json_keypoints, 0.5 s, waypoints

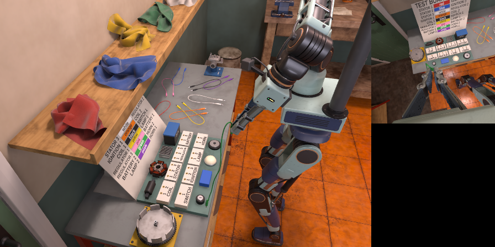R 232 478 1207, 45 3 -89, 8 -100 1, 8. Base. Camera 173 1060 1721, 26 -71 -66, -95 -32 -3
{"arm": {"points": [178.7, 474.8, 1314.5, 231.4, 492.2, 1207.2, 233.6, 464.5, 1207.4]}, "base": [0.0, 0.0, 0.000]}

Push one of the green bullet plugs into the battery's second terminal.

{"arm": {"points": [178.8, 475.3, 1314.1, 231.6, 490.6, 1206.8, 233.4, 466.4, 1207.0]}, "base": [2.2, -51.2, 0.010]}
